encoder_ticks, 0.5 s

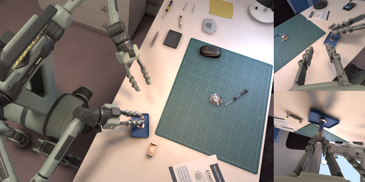R joints 82 42 -72 125 -130 65 -128, 584 3 88, 69 47 -54, -56 83 0, 18. L joints 140 64 -123 130 -96 45 41, 545 141 129, 66 -40 -64, -52 -86 0, 45. Torso joints 150. Camera 666 -376 1010, -13 47 -87, 93 37 6
2985,2529,1233,3467,567,2792,596,18,3641,2774,651,3525,951,2563,2520,45,150

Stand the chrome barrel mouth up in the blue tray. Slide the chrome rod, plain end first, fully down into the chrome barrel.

2994,2524,1237,3462,577,2797,593,24,3641,2774,651,3525,950,2564,2520,45,150
